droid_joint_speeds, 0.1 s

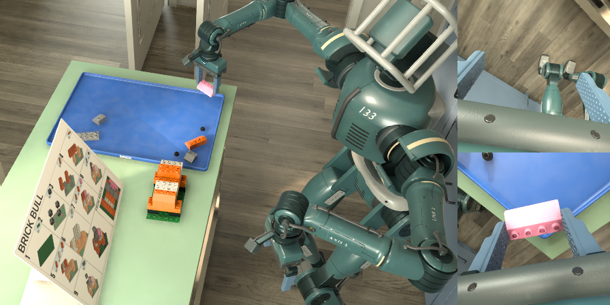R joints 82 80 -82 106 -92 91 -7, 399 -419 121, -1 -1 -100, 54 -84 0, 62. L joints 109 64 -97 102 100 -98 39, 441 329 220, 0 0 -100, 0 -100 0, 110. Torso joints 362. Base. Camera 825 927 1335, -25 -63 -74, -96 29 8

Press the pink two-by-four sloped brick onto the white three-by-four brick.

[0.02, -0.45, 0.11, -0.11, 0.01, 0.15, 1.61, 0.52, 0.00, 0.00, 0.00, 0.01, 0.00, 0.00, 0.01, 0.00, 0.001, 0.000, 0.000, 0.00]
